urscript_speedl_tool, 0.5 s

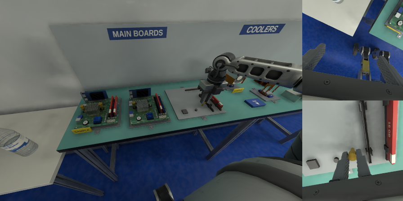R 285 364 394, 0 100 0, 98 0 20, 16. L -447 173 120, 0 100 0, 92 0 39, 110. Base. Camera 407, 0 68 74, 100 0 0

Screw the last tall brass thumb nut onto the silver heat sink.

speedl(in_tool([0.025, -0.182, -0.055, 0.00, 0.00, -0.54]), a=5) # right
rq_move(231) # right
speedl(in_tool([0.000, 0.000, 0.000, 0.00, 0.00, 0.00]), a=5) # left
rq_move(0) # left
set_base([0.000, 0.000, 0.000])
